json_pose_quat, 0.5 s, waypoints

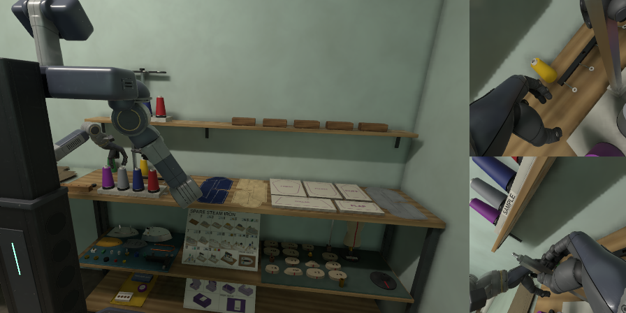R 474 19 212, 2 100 1, 100 -2 -2, 8, tips 16 32 125, 24 55 126, 5 55 126, -10 40 64, -21 38 58. L 509 148 113, 0 0 -100, -95 32 0, 53, tips 15 -13 124, 23 -80 125, 7 -80 126, -10 -40 66, -21 -39 59. Base. Camera -632 -634 522, 96 13 -27, 14 -99 3
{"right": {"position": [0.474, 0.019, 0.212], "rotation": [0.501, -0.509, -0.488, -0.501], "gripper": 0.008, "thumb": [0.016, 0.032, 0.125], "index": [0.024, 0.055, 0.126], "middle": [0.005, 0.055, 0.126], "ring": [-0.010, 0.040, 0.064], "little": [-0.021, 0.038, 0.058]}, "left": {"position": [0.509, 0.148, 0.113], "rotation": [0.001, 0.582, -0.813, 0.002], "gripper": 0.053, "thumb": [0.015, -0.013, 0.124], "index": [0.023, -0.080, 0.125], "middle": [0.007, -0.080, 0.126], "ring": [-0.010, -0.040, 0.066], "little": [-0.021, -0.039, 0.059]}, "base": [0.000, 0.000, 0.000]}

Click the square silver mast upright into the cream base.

{"right": {"position": [0.474, 0.019, 0.198], "rotation": [0.500, -0.510, -0.489, -0.500], "gripper": 0.000, "thumb": [0.023, 0.082, 0.095], "index": [0.017, 0.028, 0.112], "middle": [0.004, 0.030, 0.109], "ring": [-0.010, 0.041, 0.058], "little": [-0.020, 0.038, 0.053]}, "left": {"gripper": 0.052, "index": [0.023, -0.081, 0.125], "middle": [0.007, -0.080, 0.125], "little": [-0.022, -0.039, 0.059]}}
